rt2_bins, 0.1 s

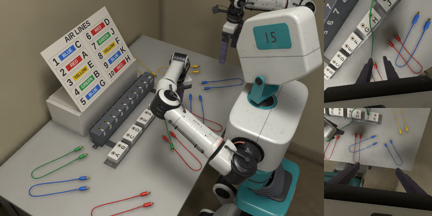R 306 -316 304, 0 0 -100, 0 -100 0, 128. L 439 -61 103, 2 11 -99, -59 -80 -9, 36. Base. Camera -19 857 1173, 34 -60 -72, -87 -50 1

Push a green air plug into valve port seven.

0 128 128 128 128 128 128 0 120 146 123 142 152 126 182 128 128 128
